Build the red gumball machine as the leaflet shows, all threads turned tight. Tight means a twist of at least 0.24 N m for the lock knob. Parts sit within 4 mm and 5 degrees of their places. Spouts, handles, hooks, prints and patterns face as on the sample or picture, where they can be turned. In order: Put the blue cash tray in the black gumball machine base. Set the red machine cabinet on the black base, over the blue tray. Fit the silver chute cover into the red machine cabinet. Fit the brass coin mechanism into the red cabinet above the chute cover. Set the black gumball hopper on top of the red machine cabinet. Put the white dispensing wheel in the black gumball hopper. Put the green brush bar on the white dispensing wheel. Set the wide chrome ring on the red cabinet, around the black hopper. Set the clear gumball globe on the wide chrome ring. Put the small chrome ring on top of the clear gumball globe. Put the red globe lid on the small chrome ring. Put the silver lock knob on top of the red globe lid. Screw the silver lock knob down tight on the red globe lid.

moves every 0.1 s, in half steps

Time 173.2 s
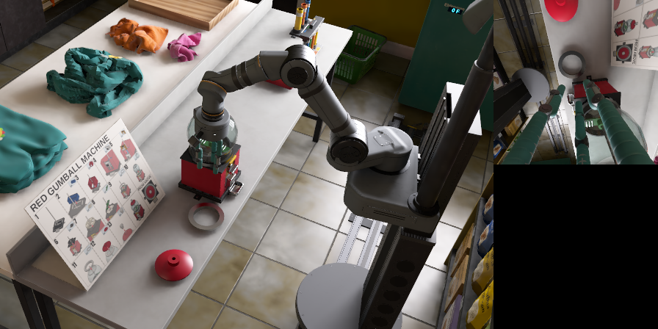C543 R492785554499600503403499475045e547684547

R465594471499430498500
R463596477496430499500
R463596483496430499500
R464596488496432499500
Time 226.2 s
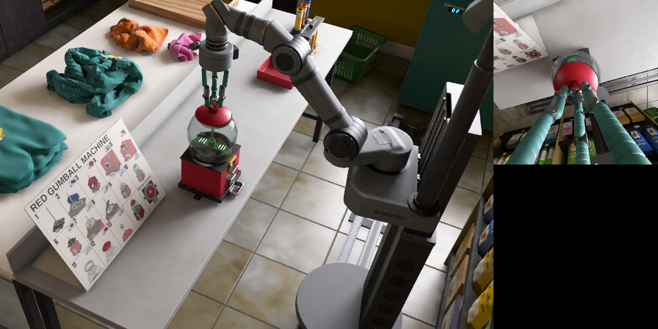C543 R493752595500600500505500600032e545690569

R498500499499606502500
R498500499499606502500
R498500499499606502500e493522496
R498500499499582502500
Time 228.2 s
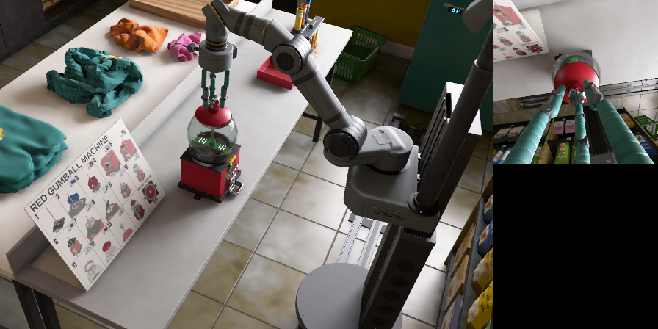C543 R493752595499600501473499596043e545689570

R500500500500394500500
R500498500499396502500
R500500500499396502500
R502500501500394500500
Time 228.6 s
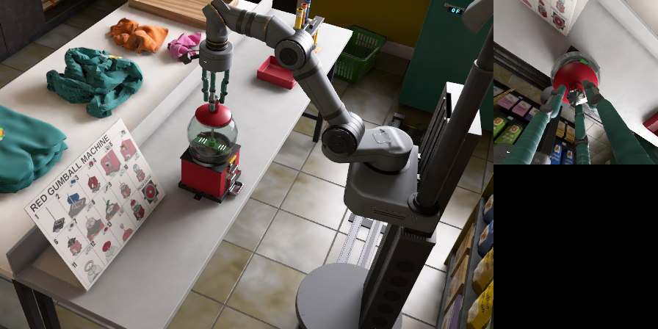C543 R493752595499600500413499549043e547686571

R500500500500394500500e501496504
R500500500500394500500
R501500498500394500500
R500500500502394501500
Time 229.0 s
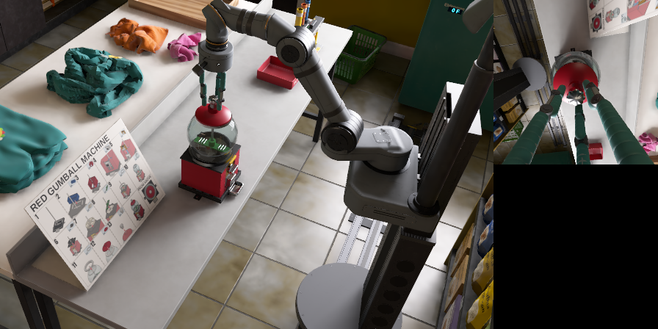C543 R493752595499600500404499473043e548684572

R499500502500396500500
R499500502500396500500
R499500502500394500500
R502500501500394500500
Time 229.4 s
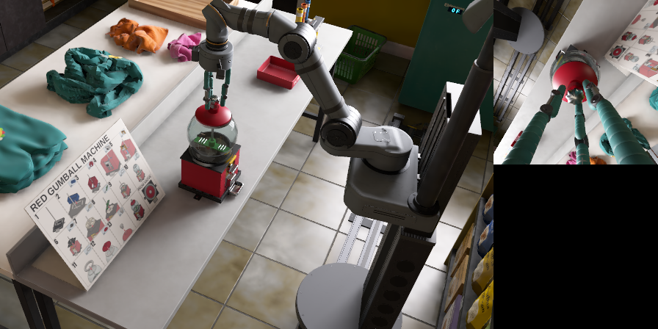C543 R492752595499600501442500419043e549683574

R500500500500396500500
R500500500500396500500
R500500500500394500500
R500500500500394500500
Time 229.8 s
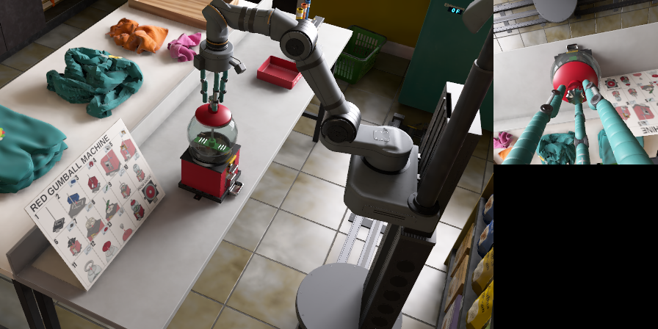C543 R493752595499600500526501403043e550682577

R500500500501394498500
R500500500501394498500
R500500500500396500500
R500500500500396500500
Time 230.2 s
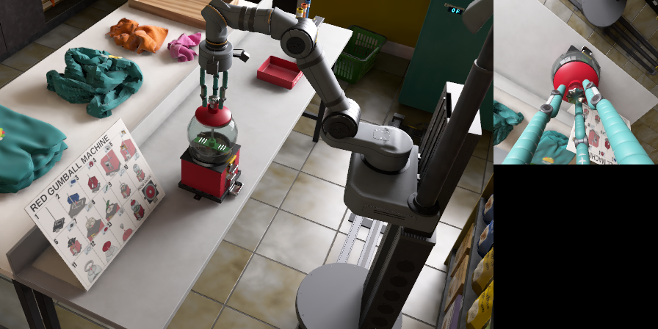C543 R493752595499600501586501449043e550682580

R500500500500394500500
R500500500500400500500
R500500500500438500500
R500500500500478500500
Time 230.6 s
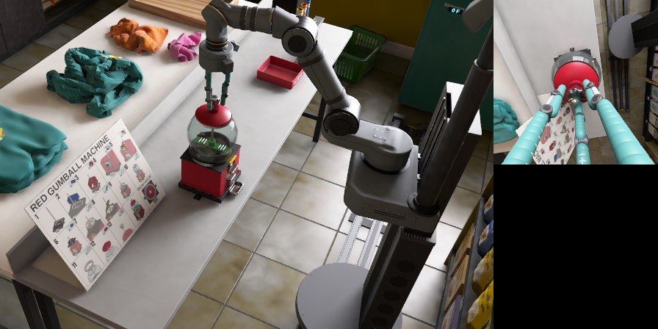C543 R493752595499600501599501513043e551682581

hold
R500500500500500500478
hold
hold
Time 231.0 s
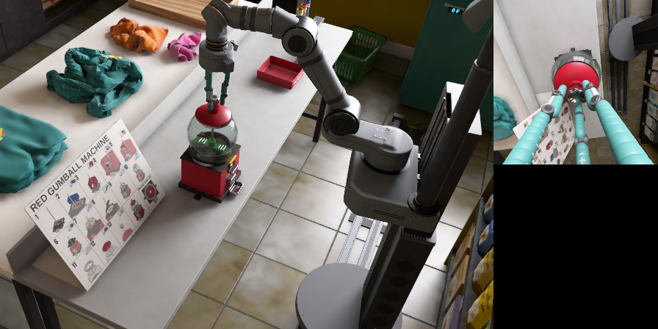C543 R493752595499600501599501514036e551682581

hold
hold
hold
hold
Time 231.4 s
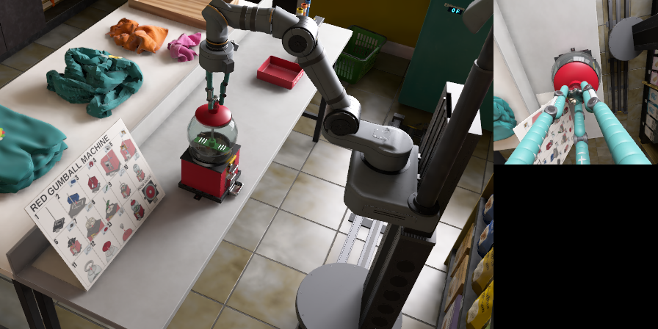C543 R493752595499600501599501514032e551682581

hold
R500500500500508500500
R500500500500544500500
R498500499500582500500
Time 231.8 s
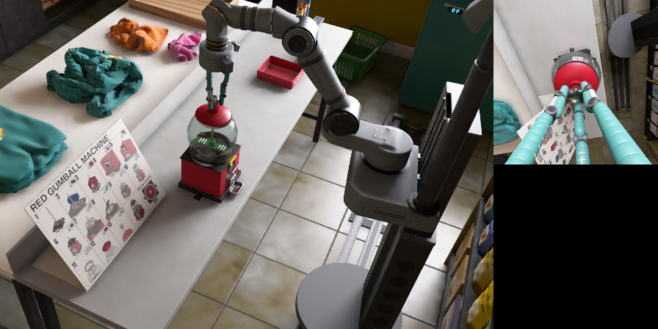C543 R493752595499600501600501501032e551682581

R498500499500602500500e496500484
R498500499499606502500
R498500499499606502500
R498500499499606502500
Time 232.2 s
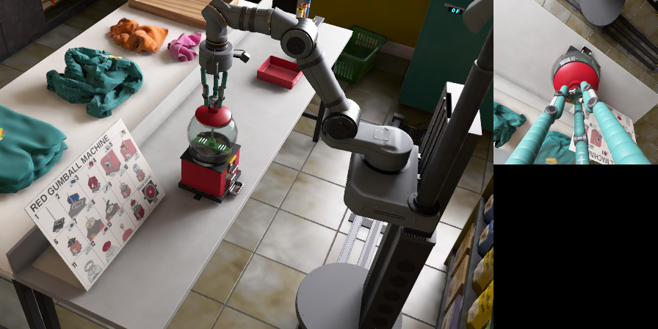C543 R493752595499600501573501431032e550682578

R498500499499606502500
R498500499499606502500
R498500499499604502500
R498500499499604502500
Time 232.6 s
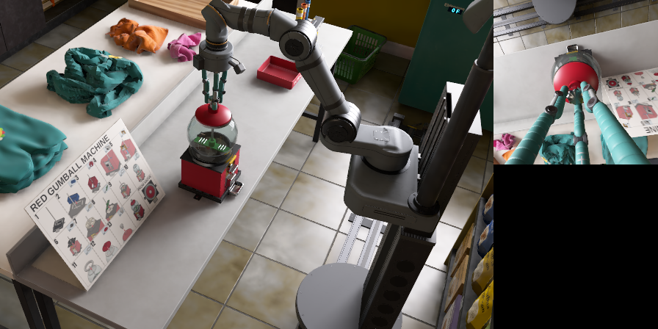C543 R493752595500600501504501400032e549682576

R498500499499606502500
R498500499499606502500
R498500499499606502500
R498500499499606502500e497508482
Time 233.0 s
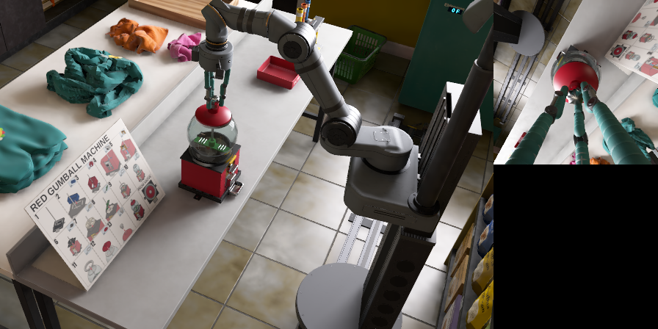C543 R493752595500600500432500427032e548683575

R498500499499606502500
R498500499499606502500
R498500499499604502500
R498500499501604502500
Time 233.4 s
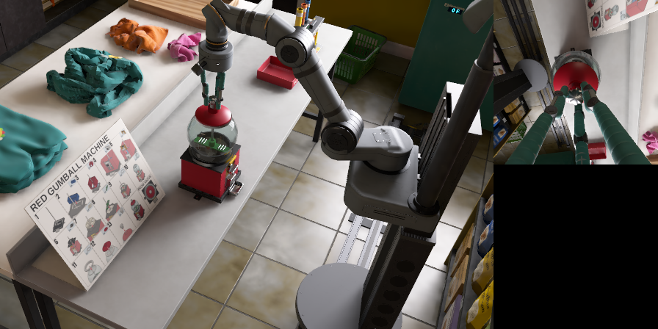C543 R493752595500600500400500496032e547685572

R498500499501606502500
R498500499499606502500
R498500499500606500500
R498500499500606500500
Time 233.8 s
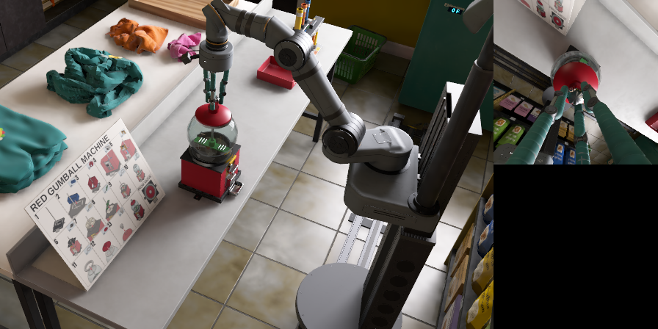C543 R493752595499600500426500568032e546687571

R498500499500606500500
R498500499500604500500
R498500499500604500500
R498500499500606500500
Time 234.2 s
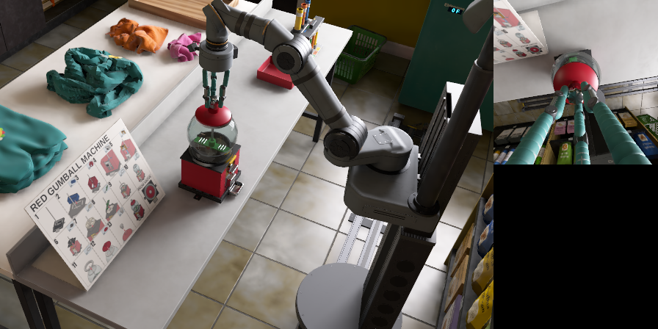C543 R493752595499600500495500600032e545689569

R498500499500606500500
R498500499500606500500e493522494
R498500499500606500500
R498500499500598500500
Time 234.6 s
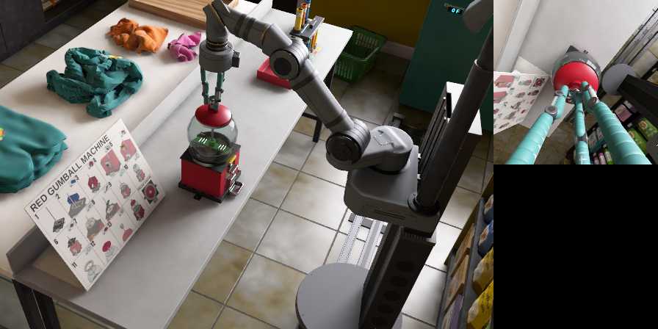C543 R493752595499600501567500574032e544693568

R498500499500562500500
hold
R499500498500504500500
hold
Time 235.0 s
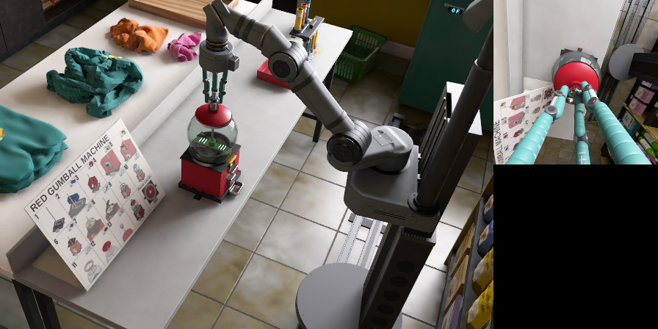C543 R493752595499600501585500553032e543694568

hold
R498500499500498500511
hold
R498500499
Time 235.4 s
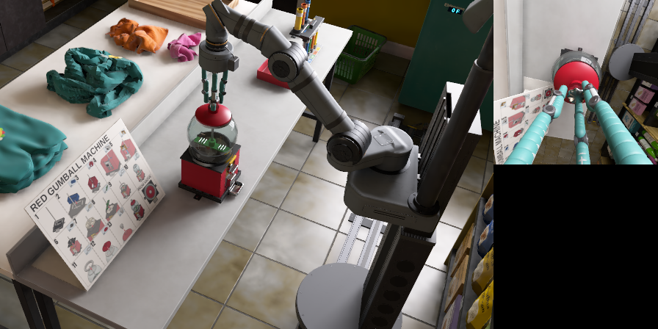C543 R493752595499600501585500553040e543694568

hold
R502500501500494500500
R502500501500454500500
R500500500500412500500
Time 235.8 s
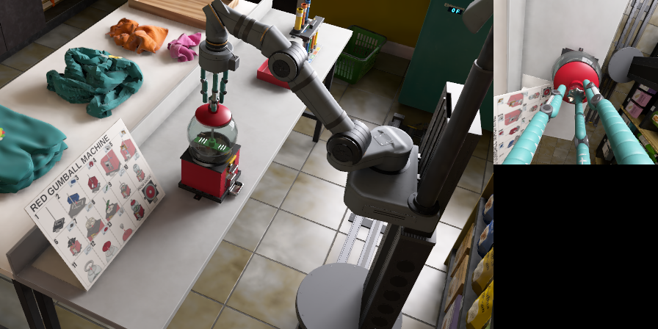C543 R493752595499600501577500564043e544694568

R499500502500392500500
R500500500500390500500
R500500500500390500500
R500498500500388500500
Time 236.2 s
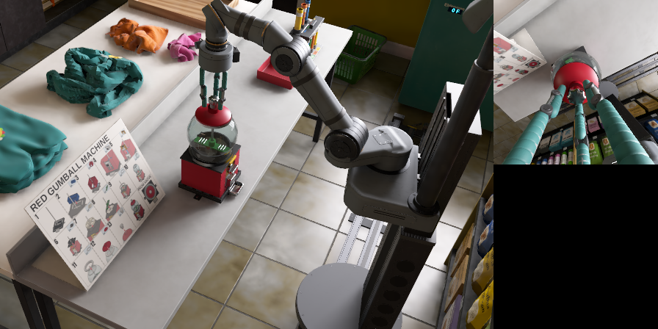C543 R493752595499600500507500600043e545690569

R500500500500388500500
R500500500499388502500
R500500500499390502500e508492502
R502500501502390501500
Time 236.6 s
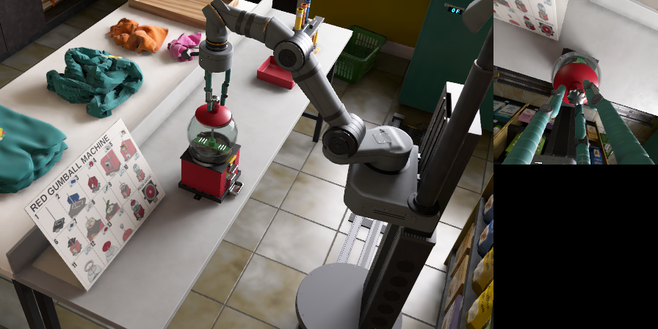C543 R493752595499600500431499573043e546687570

R500500500502388501500
R500500500500388500500
R499500502500390500500
R499500502500390500500
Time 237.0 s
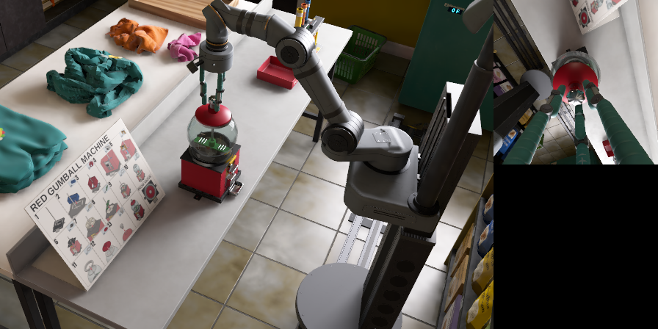C543 R493752595499600501400499499043e548685572

R500500500500388500500
R500500500500388500500
R500498500500390500500
R502500501500396500500
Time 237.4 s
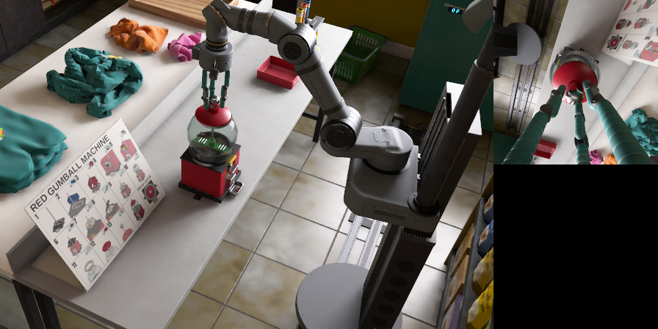C543 R493752595499600501433500426043e549683574

R500500500500434500500
R500500500
hold
R500500500500500500478
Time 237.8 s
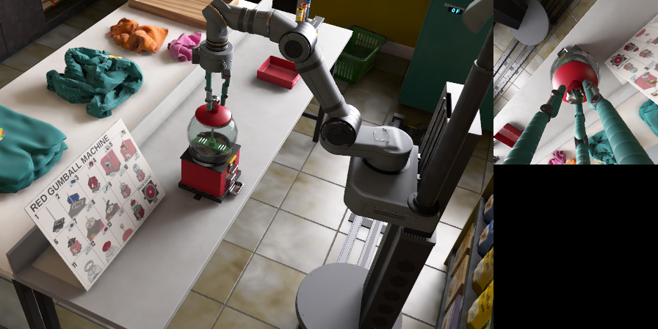C543 R493752595499600500457500410043e549682575

hold
hold
hold
hold
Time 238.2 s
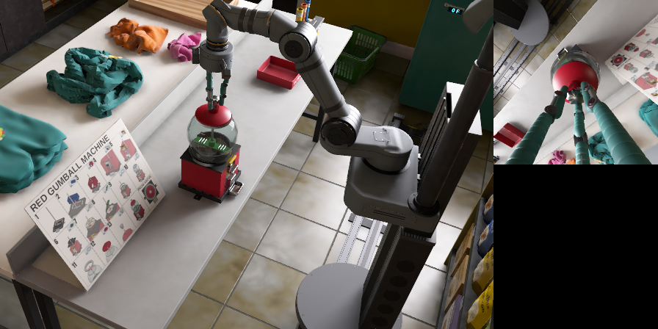C543 R493752595499600500457500410033e549682575

hold
hold
hold
R498500499500508500500
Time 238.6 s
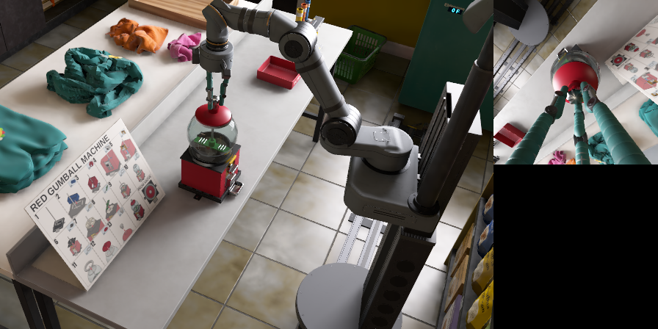C543 R493752595499600500457500410032e549682575

R498500499500546500500
R498500499500588500500
R498500499500608500500
R498500499500610500500
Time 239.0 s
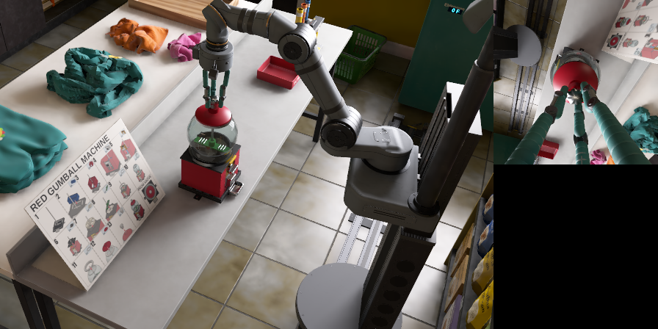C543 R493752595499600501418500443032e548683574

R498500499500612500500
R498500499500612500500e492512485
R498500499500612500500
R499500498499612502500
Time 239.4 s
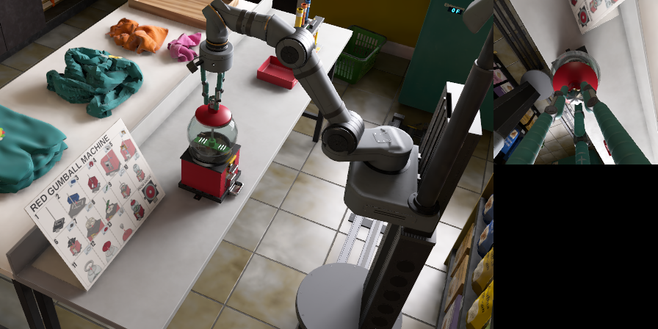C543 R493752595499600501402499521032e547685571

R498500499499612502500
R498500499498612501500
R498500499499612502500
R498500499499612502500
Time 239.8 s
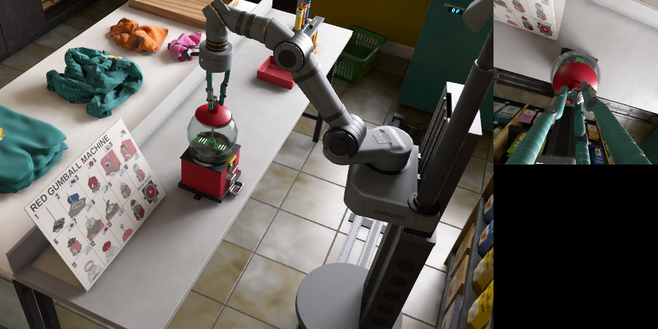C543 R493752595499600501449499586032e546687570

R496500499499612502500
R496500499499606502500
R500500500500482500500
hold
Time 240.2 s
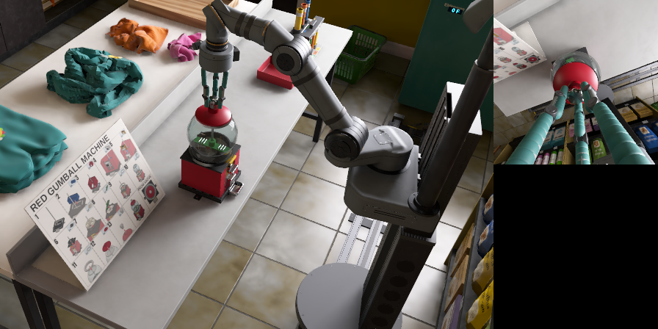C543 R493752595499600501493499600032e546689569

hold
hold
hold
R500500500500520500500
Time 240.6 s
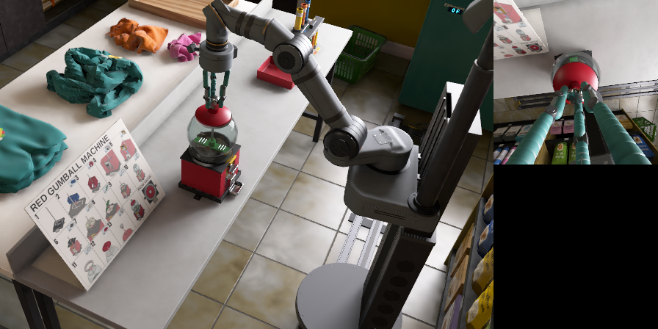C543 R493752595499600501481499598032e546688569

R500500500500538500500
R500500500500532500500
hold
hold
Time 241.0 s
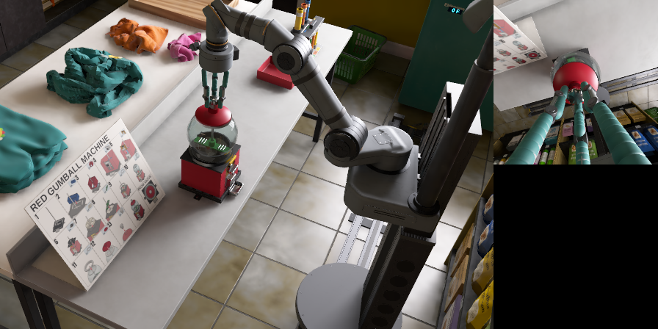C543 R493752595499600501497499600032e546689569

R500500500500504500517
hold
hold
hold
